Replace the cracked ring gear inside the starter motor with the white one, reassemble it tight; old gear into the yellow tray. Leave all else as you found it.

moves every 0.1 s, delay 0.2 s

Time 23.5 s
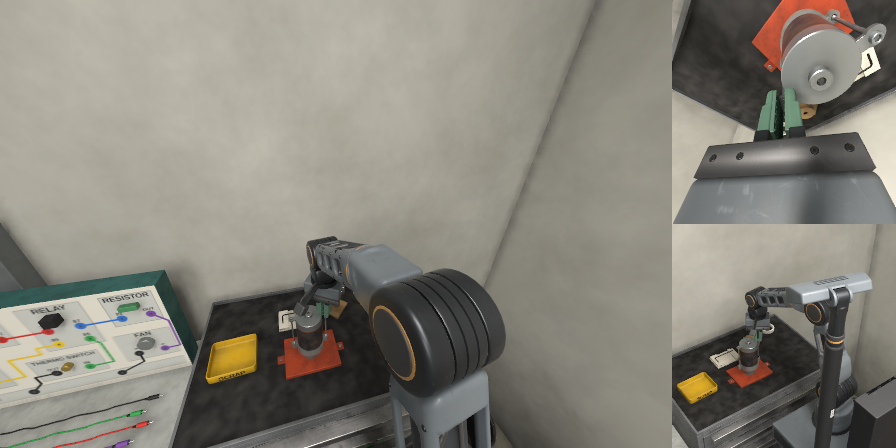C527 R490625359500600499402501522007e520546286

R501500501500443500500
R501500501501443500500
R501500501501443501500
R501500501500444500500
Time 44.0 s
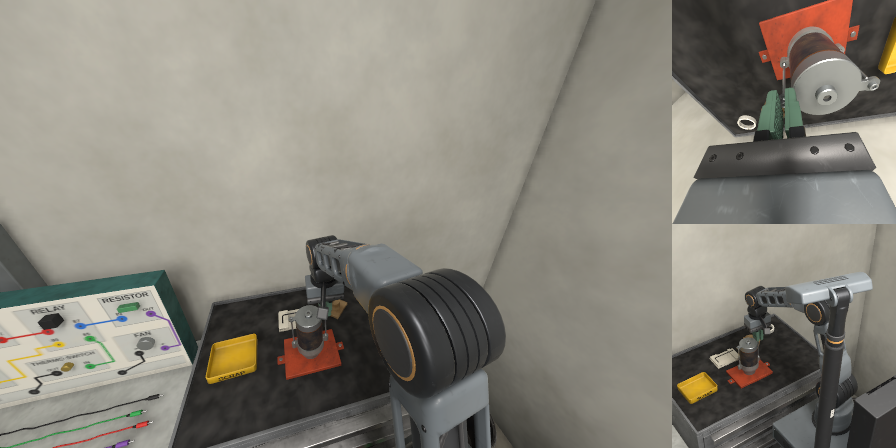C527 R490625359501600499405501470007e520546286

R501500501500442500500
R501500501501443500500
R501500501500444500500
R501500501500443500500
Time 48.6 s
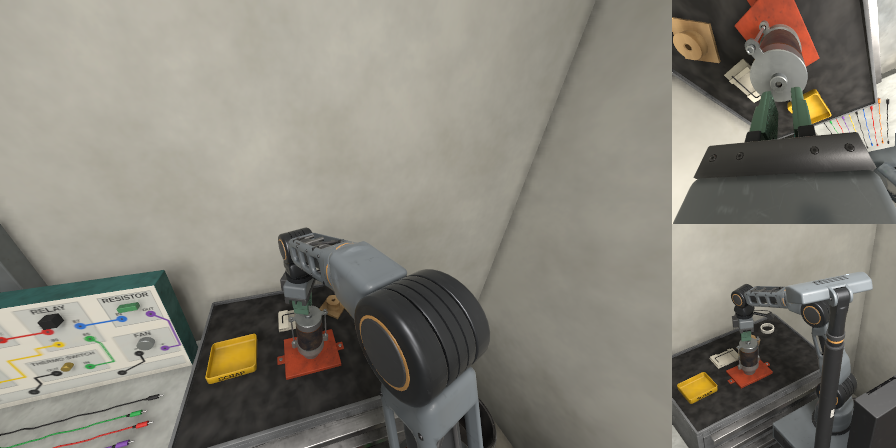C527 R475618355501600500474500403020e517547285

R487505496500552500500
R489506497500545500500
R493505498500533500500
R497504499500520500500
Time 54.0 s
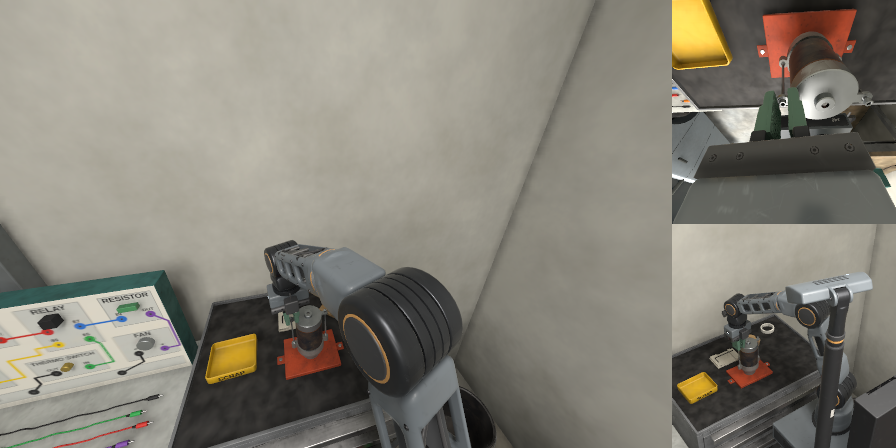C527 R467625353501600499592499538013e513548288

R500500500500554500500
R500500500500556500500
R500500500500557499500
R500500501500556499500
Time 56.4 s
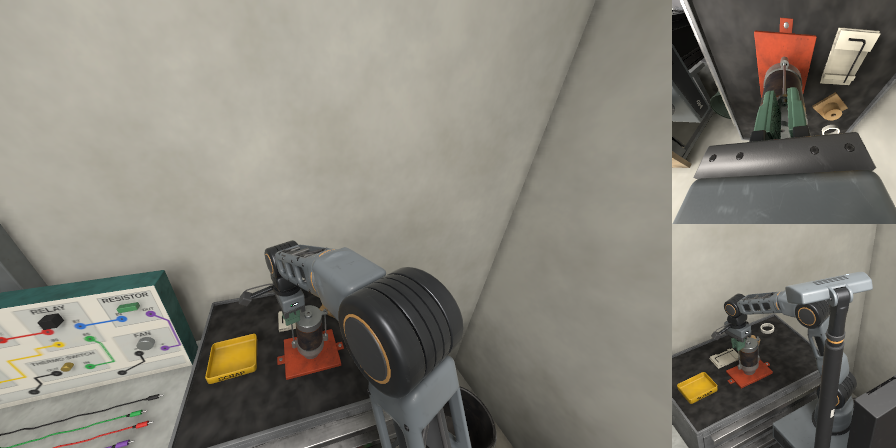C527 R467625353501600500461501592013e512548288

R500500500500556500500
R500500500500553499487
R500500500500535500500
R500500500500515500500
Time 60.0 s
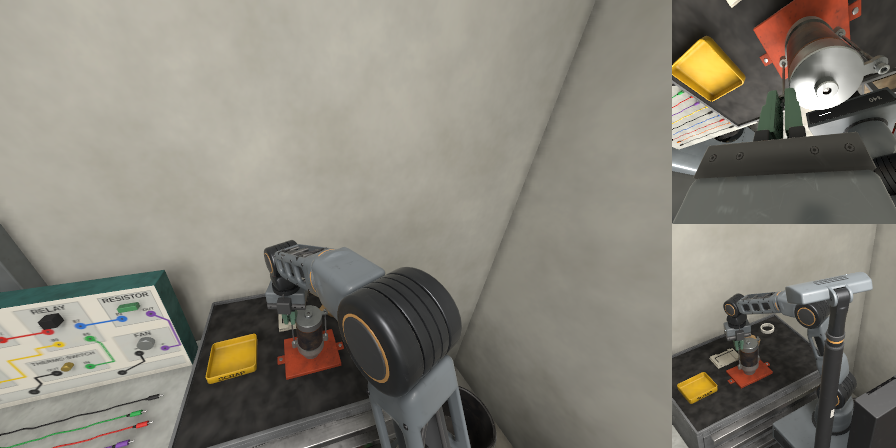C527 R467625353501600499600499507007e512548288

R501500501500496500500
hold
hold
hold
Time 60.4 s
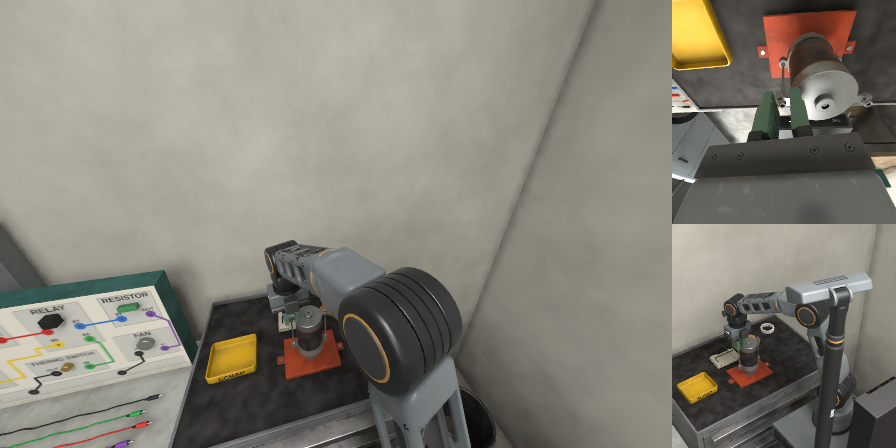C527 R467625354501600499592500539014e512548288

hold
R500500500500523500500
R500500500500546499500
R500500500500556499500
R500500500500557500500
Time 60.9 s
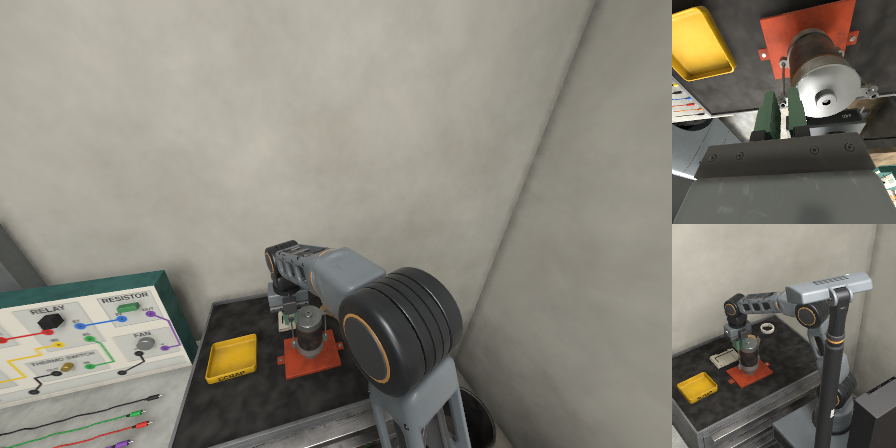C527 R467625354501600499599500517013e513548288

R500500500500556500500
R500500500500556499500
R500500500500557499500
R500500500500556500500
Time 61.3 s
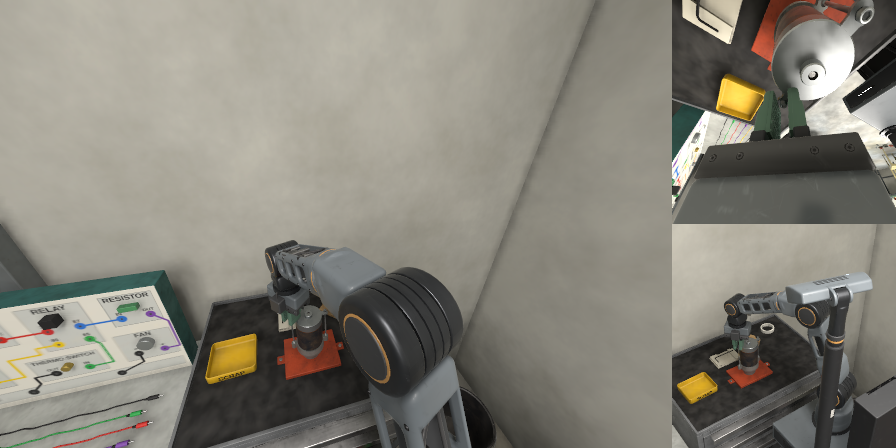C527 R467625354501600500579499438013e513548288

R500500500500556500500
R500500500500556500500
R500500500500556499500
R500500500500556499500
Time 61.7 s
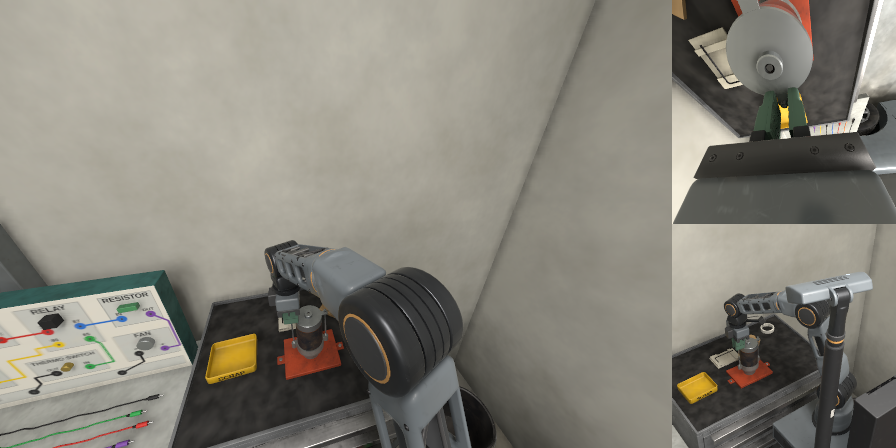C527 R467625354501600500507500400013e513548288

R500500500500556500500
R500500500500557500500
R500500500500557500500
R500500500500556500500
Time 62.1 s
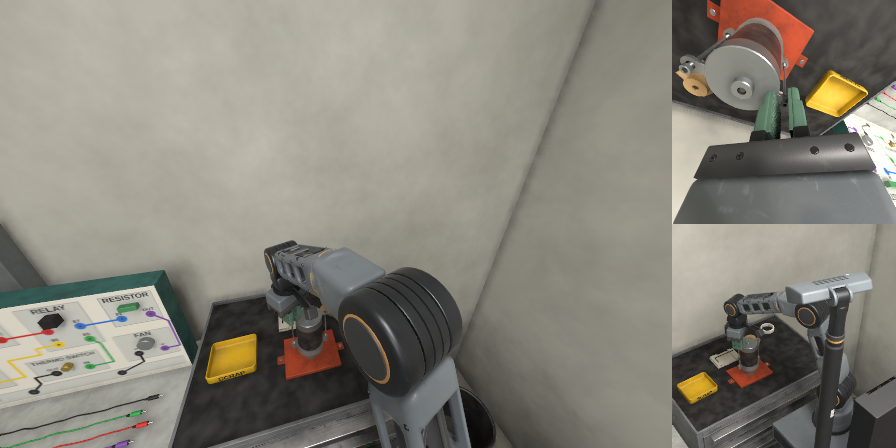C527 R467625354501600500431500427013e513548288

R500500500500556500500
R500500500500556500500
R500500500500556500500
R500500500500556500500
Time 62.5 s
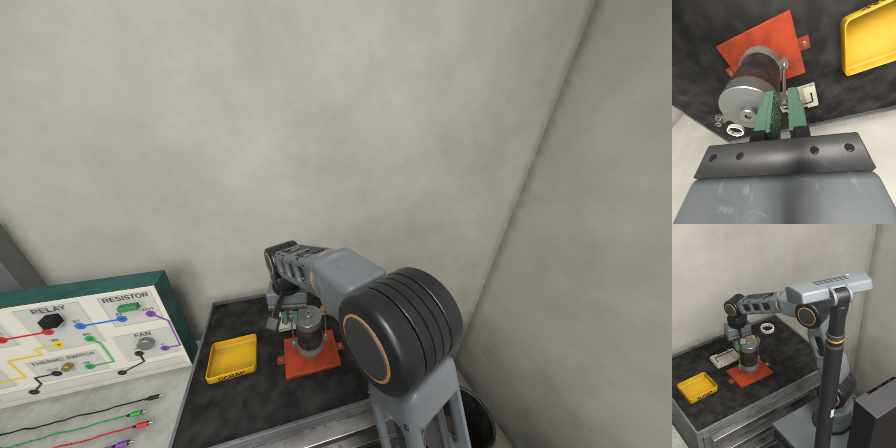C527 R467625354501600500400501502013e513548288

R500500500500556500500
R500500500500556500500
R500500500499556499500
R501500500499556499500
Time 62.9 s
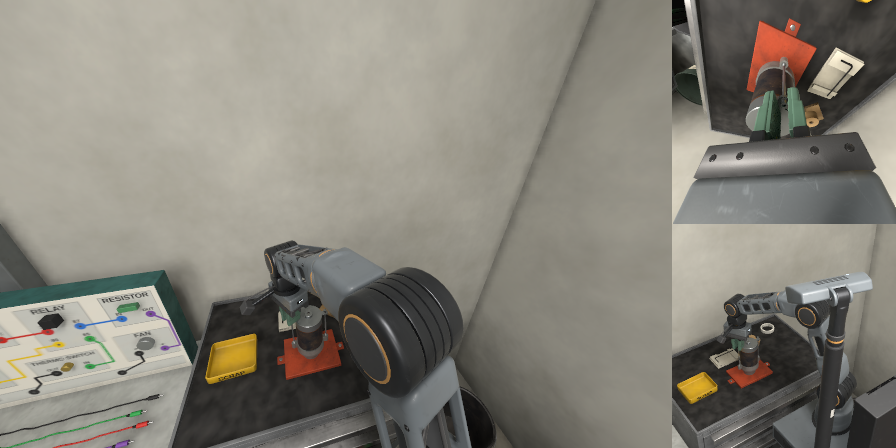C527 R467625354501600500434500576013e513548288

R501500500500556500500
R500500500501556500500
R500500500500556500500
R500500500500553500487
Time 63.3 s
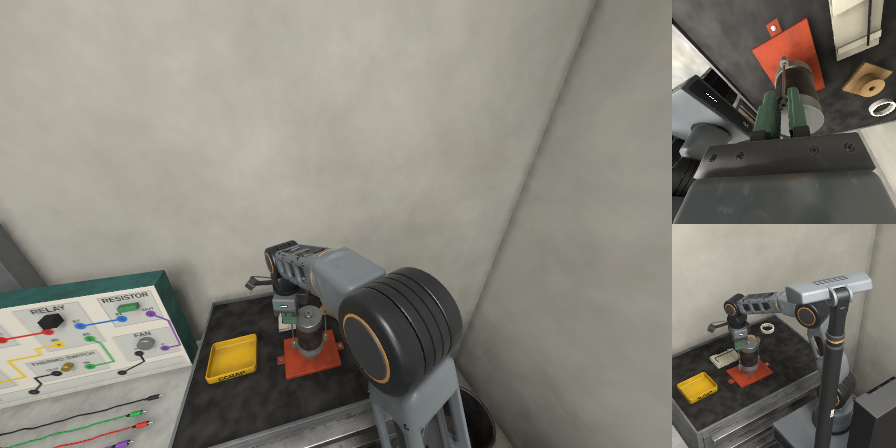C527 R467625354501600500512500599013e513548288

R500500500500535499500
R500500500500515499500
R500500500500502500500
R500500500500494500500
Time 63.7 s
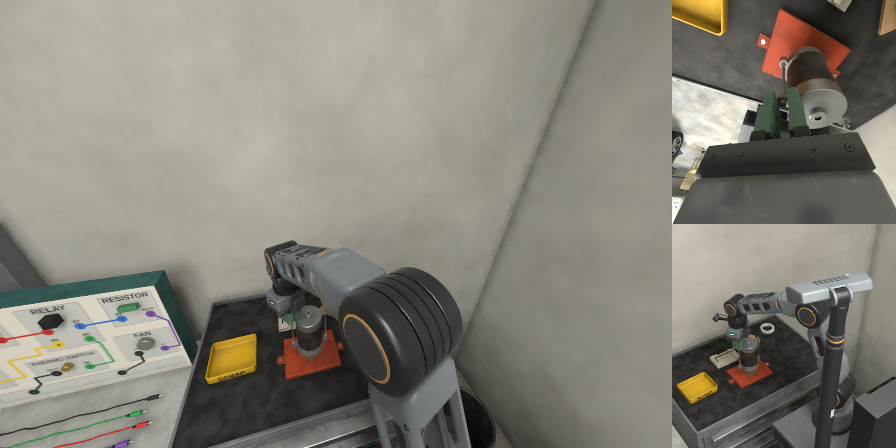C527 R467625354501600500568499574013e512548288

R501500500500475500500
R501499500500455500500
R501499500500445501500
R501499500500444501500
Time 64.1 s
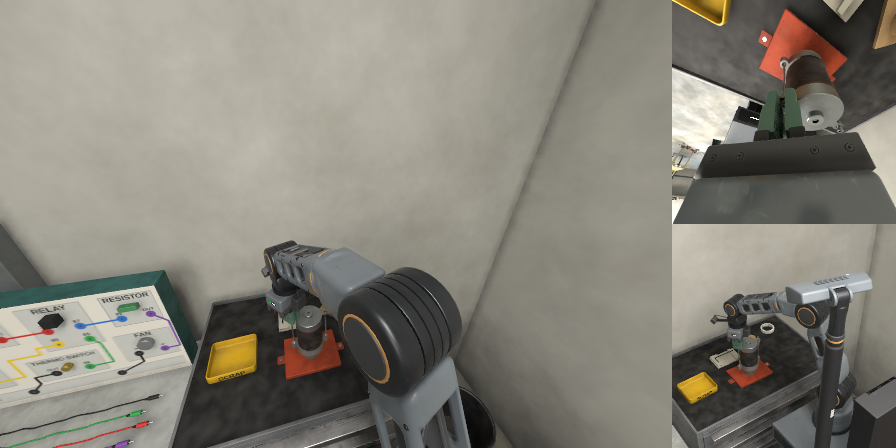C527 R467625353501600500548500588007e513548288

R501499500500444500500
R501499500500444500500
R501499500500444500500
R501500500500444500500
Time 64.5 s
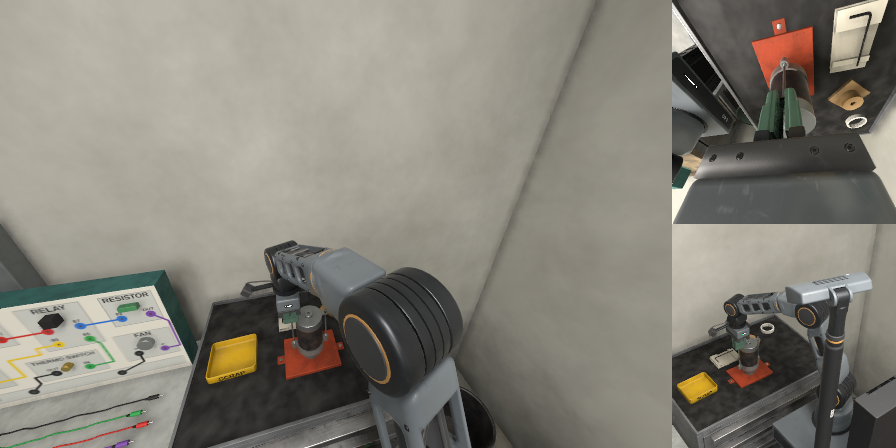C527 R467625353501600500468500595007e513548288

R501499500500444500500
R501499500500444500500
R501499500500444500500
R501500500500444500500
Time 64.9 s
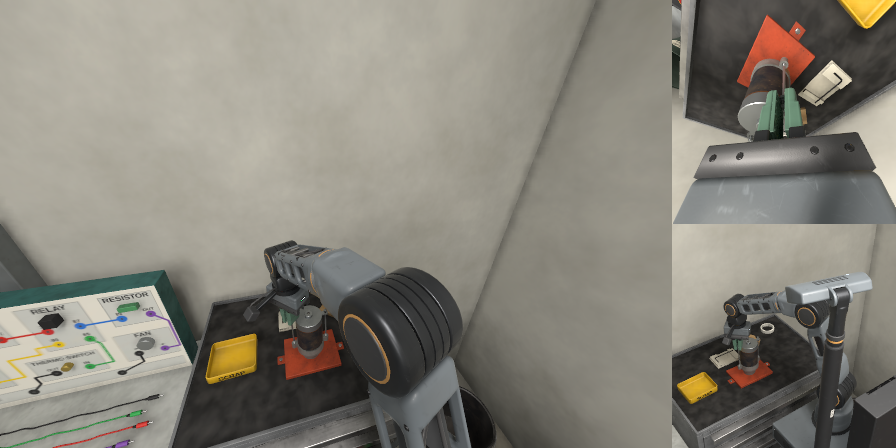C527 R467625353501600500409501540007e513548288

R501499500500445500500
R501499500500444500500
R501500500500444501500
R501500500500444501500
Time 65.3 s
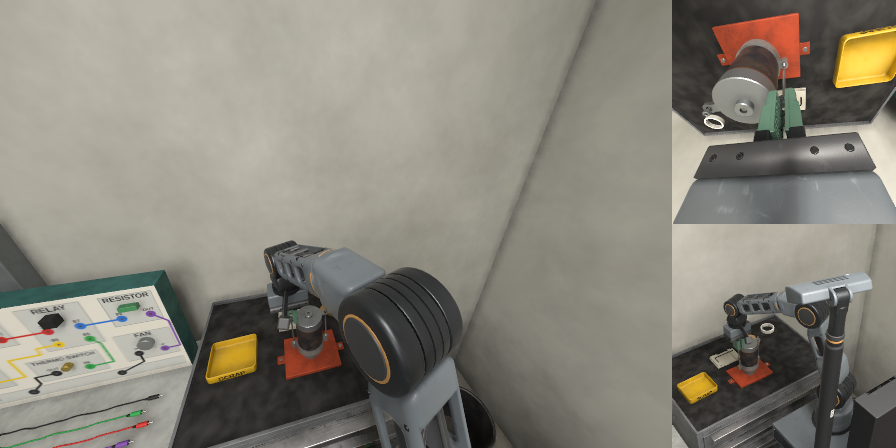C527 R467625353501600500408501460007e513548288

R501500500500444500500
R501499500500444500500
R501500500500444500500
R501500500500444500500
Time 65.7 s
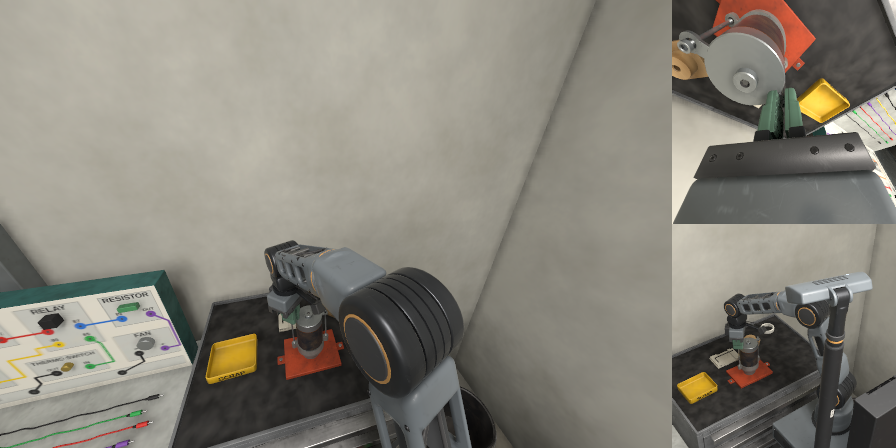C527 R467625353500600500468500405007e513548288

R501500500500444500500
R501499500500444500500
R501500500500444500500
R501500500500444500500
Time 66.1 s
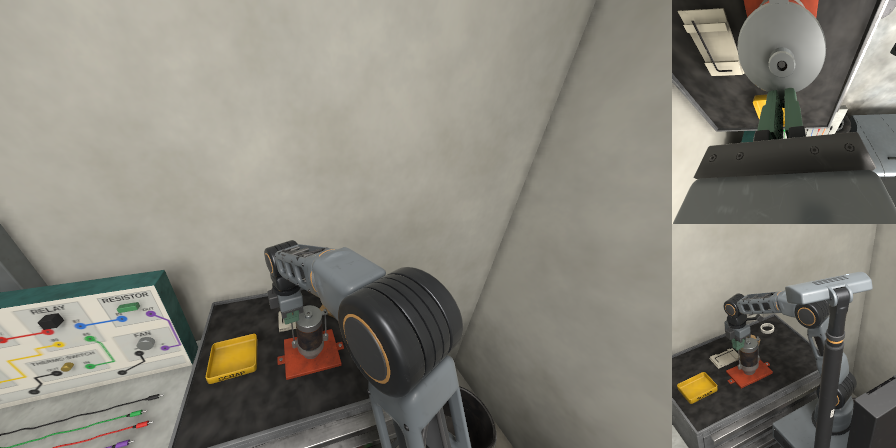C527 R467625353501600499548499412007e513548288

R501500500500444500500
R501500500500444501500
R501500500500444501500
R501500500500448500510
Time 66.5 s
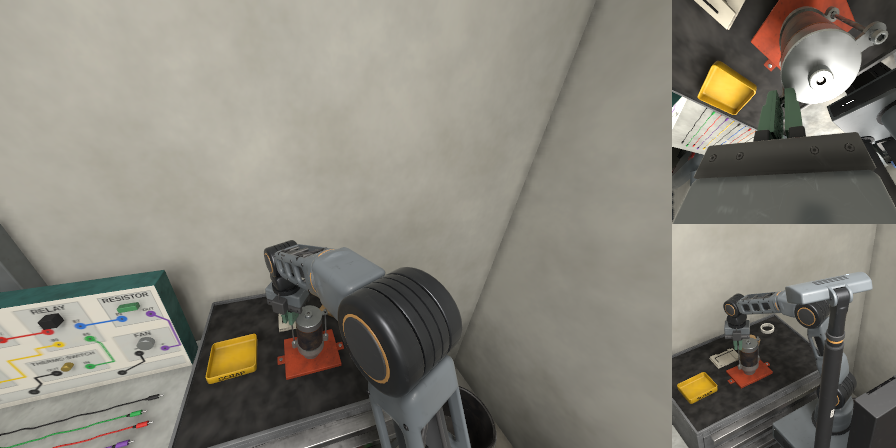C527 R467625353501600500597499477007e513548288

R501500500500466500506
R501500500500485500500
hold
hold
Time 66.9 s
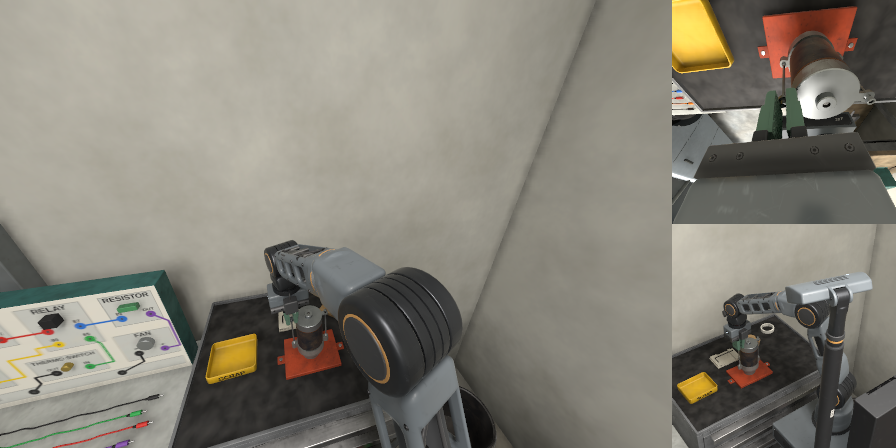C527 R467625353501600499593499537014e513548288

hold
hold
hold
R500500500500523500500
R500500500500546500500
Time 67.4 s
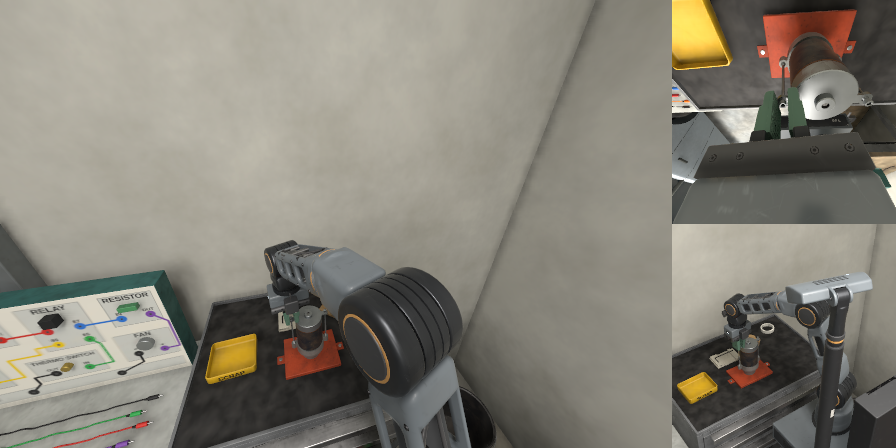C527 R467625353501600500592499538013e512548288

R500499500500556500500
R500499500500556500500
R500500500500556499500
R500500500500556499500
